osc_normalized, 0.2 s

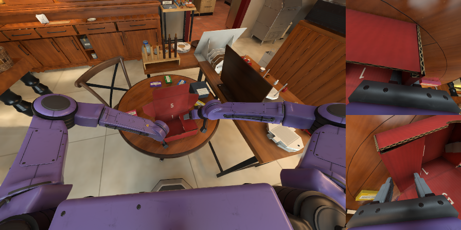R 511 -137 73, 41 37 -83, -22 93 30, 56. L 468 64 24, 51 11 -85, -22 98 0, 13. Base. Head -4 55. Camera 121 -5 660, 57 -4 -82, -7 -100 0

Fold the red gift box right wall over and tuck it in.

[0.000, 0.006, -0.059, -0.087, -0.058, -0.004, -0.19, 0.000, 0.000, 0.000, 0.000, 0.000, 0.000, 0.92, 0.000, 0.000, 0.000, 0.000, 0.000]
